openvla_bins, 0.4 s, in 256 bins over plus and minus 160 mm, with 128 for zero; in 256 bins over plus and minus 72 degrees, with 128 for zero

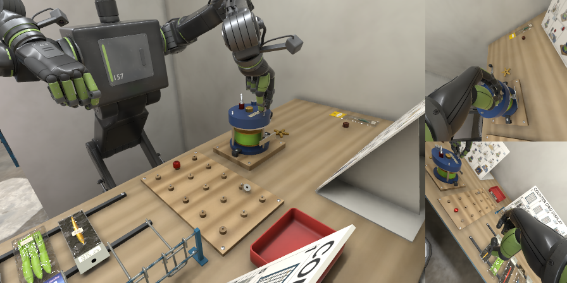R -267 -63 502, 7 87 49, 91 14 -38, 13, tips 18 27 106, 18 67 108, 6 43 74, -10 40 66, -22 39 60. L 134 -95 655, 8 87 50, -47 47 -75, 8, tips 15 -35 124, 24 -57 125, 6 -58 125, -10 -43 56, -22 -42 51. Base. Camera 408, -7 -87 -49

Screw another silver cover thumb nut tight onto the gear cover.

128 128 128 128 128 128 36 128 128 128 128 128 128 128 128 128 128 128 128 128 128 128 130 131 129 128 128 128 0 127 128 128 128 128 128 128 128 128 128 128 128 128 128 128 128 128 128
